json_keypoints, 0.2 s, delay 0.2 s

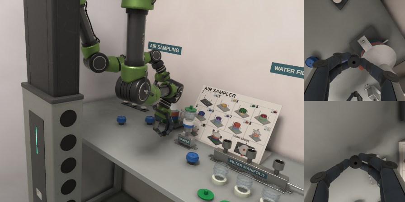R 395 -137 51, 21 0 -98, 96 -17 21, 16, tips 0 -17 145, 12 17 146, -12 17 146. L 582 78 161, -4 4 -100, 70 -71 -5, 16, tips 0 18 145, 12 -15 146, -12 -15 146. Base. Camera -529 -871 582, 71 64 -30, 69 -72 9
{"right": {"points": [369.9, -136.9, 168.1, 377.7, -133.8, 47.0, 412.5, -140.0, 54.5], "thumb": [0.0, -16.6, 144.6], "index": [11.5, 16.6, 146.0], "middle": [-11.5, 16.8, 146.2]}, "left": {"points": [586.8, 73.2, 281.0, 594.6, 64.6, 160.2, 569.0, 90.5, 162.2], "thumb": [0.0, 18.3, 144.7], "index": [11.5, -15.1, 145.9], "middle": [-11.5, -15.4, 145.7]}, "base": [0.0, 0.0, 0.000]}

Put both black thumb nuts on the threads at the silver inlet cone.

{"right": {"points": [395.0, -126.4, 165.0, 413.9, -121.6, 46.1, 434.2, -117.8, 51.4], "thumb": [0.0, -6.6, 141.6], "index": [11.5, 6.6, 142.0], "middle": [-11.5, 5.8, 142.1]}, "left": {"points": [627.3, 84.4, 284.5, 630.0, 82.3, 164.1, 614.2, 96.8, 165.4], "thumb": [0.0, 7.7, 141.3], "index": [11.5, -5.7, 142.4], "middle": [-11.5, -7.3, 142.7]}}
